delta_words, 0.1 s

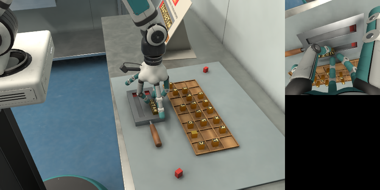R 12 603 756, -4 100 -2, 84 4 54, 24, tips 0 -20 147, 112 -36 130, 12 16 146, -12 16 146, -111 -36 131. Base. Camera 656, -2 61 79, 100 4 0

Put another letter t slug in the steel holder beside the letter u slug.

R right 4 up 16 tipaway 0 close 1t500500500i501500499m500500500r500500500l498499498 B500500500
